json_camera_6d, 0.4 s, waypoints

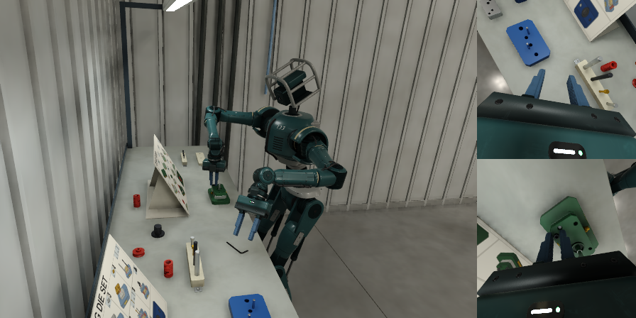R -126 122 1801, -5 94 34, 99 9 -11, 14. L 17 248 1165, -34 90 -26, -88 -20 44, 44. Base. Camera 817, 6 -94 -35
{"right": {"position": [-0.126, 0.122, 1.801], "rotation": [0.135, -0.329, 0.935, 0.990, 0.093, -0.110], "gripper": 0.014}, "left": {"position": [0.017, 0.248, 1.165], "rotation": [-0.346, -0.379, -0.858, -0.876, -0.197, 0.440], "gripper": 0.044}, "base": [0.000, 0.000, 0.000]}

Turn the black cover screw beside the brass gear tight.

{"right": {"position": [-0.126, 0.122, 1.801], "rotation": [0.801, -0.163, 0.576, 0.596, 0.301, -0.744], "gripper": 0.000}, "left": {"position": [0.017, 0.248, 1.165], "rotation": [-0.346, -0.379, -0.858, -0.876, -0.197, 0.440], "gripper": 0.044}, "base": [0.000, 0.000, 0.000]}
